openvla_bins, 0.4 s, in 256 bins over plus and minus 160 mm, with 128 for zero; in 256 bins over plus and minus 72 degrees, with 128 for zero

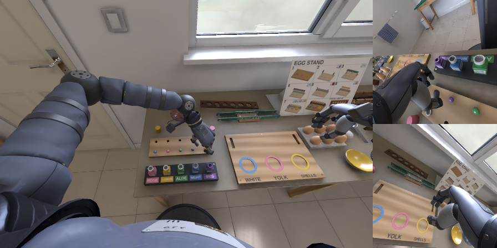R 436 21 441, 0 61 79, 16 -78 60, 29, tips 15 25 124, 23 69 125, 6 69 125, -10 40 66, -22 39 59. L 66 111 610, 0 61 79, -75 -53 41, 17, tips 17 -24 106, 17 -70 107, 6 -43 74, -10 -40 66, -21 -39 59. Base. Head 9 53. Camera 1396, 0 -61 -80

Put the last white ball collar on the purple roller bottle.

128 128 128 128 128 128 77 128 128 128 128 128 128 128 128 128 128 128 128 128 128 128 144 101 175 128 128 128 46 128 128 128 128 128 128 128 128 128 128 128 128 128 128 128 128 128 128 128 128
